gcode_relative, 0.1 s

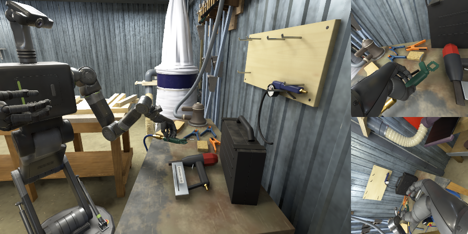R 458 -103 400, -9 100 3, 92 9 -38, 48, tips 15 14 124, 24 76 125, 6 79 125, -10 40 66, -21 39 60. L 436 430 91, 25 -5 -97, -19 -98 0, 19, tips 18 -37 123, 21 -72 125, 4 -69 125, -13 -66 122, -28 -66 109. Camera 1043 -242 522, -61 72 -33, 76 64 0

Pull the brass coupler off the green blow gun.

T1 G91 G1 X-1.3 Y-4.3 Z-15.9 A0.1 B3.5 C-2.4 S43.7
T1 M100 (index) 0.0 -1.2 0.0
T2 G91 G1 X8.2 Y-18.1 Z12.1 A0.0 B0.1 C0.5 S4.1
